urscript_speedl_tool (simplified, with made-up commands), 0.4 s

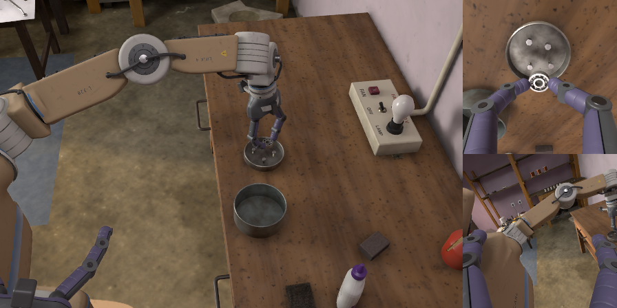R -226 477 289, -11 7 99, 92 38 8, 126, tips 0 -74 146, 0 74 147. L 86 834 754, 13 99 -8, 76 -5 65, 20, tips 0 18 146, 0 -19 146. Camera 910, 0 76 65, 100 0 0

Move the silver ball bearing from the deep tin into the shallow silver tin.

right: speedl(in_tool([0.000, 0.000, 0.000, 0.00, 0.00, 0.00]), a=5)
right: rq_move(0)
right: set_thumb([0.000, 0.000, 0.000])
right: set_index([0.000, 0.000, 0.000])
left: speedl(in_tool([0.040, 0.007, 0.057, 0.00, 0.00, 0.00]), a=5)
left: rq_move(243)
left: set_thumb([0.000, 0.000, 0.000])
left: set_index([0.000, 0.003, 0.001])
